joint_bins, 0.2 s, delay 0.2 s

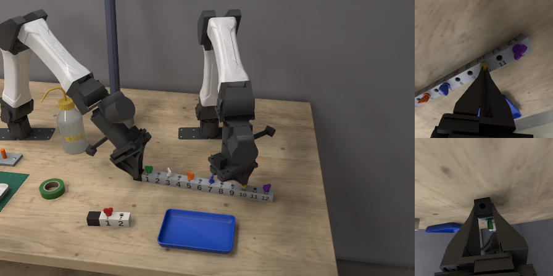R joints 58 21 109 13 80 -14, 279 94 20, 16 59 -79, -97 25 -1, 25. L joints -8 12 109 59 90 -66, 349 382 45, 1 -1 -100, 84 54 0, 2. Camera 1117 256 710, -82 3 -57, 3 100 1

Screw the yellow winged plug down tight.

128 128 128 128 128 128 49 118 137 117 131 128 209 110
